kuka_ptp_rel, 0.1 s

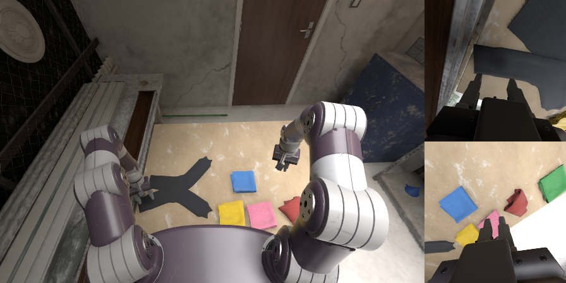R joints 14 17 51 81 -15 32 20, 423 -308 1081, -2 -14 -99, -36 -92 14, 16. L joints 26 72 13 85 -2 25 -1, 357 335 884, -25 -10 -96, 38 -93 0, 52. Torso joints 913. Base. Head 0 52. Camera 18 0 1783, 62 0 -79, 0 -100 0

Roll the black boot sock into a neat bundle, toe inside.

L: PTP_REL {A1 0.03, A2 1.33, A3 -0.02, A4 -1.20, A5 -0.03, A6 -0.11, A7 0.00}
